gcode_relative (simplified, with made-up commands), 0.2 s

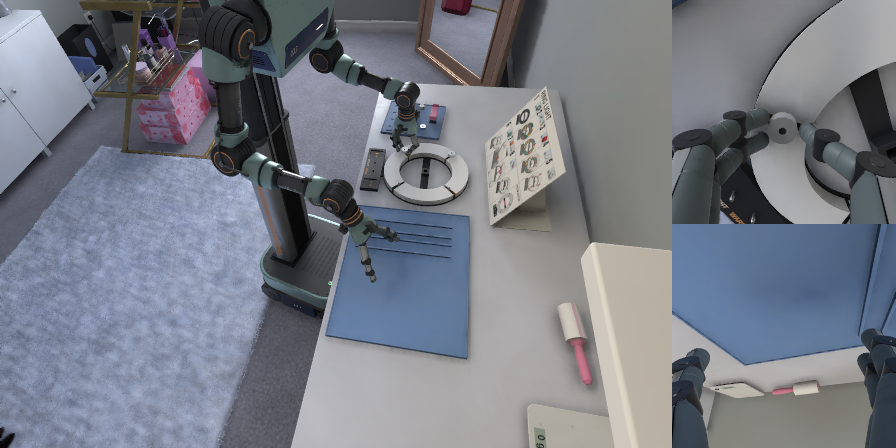R 470 -290 137, 55 0 -83, 0 100 0, 126, tips 0 -75 146, 12 74 147, -12 74 147. L 323 262 45, 0 0 -100, 97 -26 0, 25, tips 0 22 145, 12 -21 147, -12 -21 147. Base. Camera 736 -923 1121, -35 54 -77, 89 46 -8

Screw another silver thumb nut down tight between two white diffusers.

T2 G91 G1 X0.2 Y0.1 Z-0.3 A0.0 B0.0 C1.3 S25.5
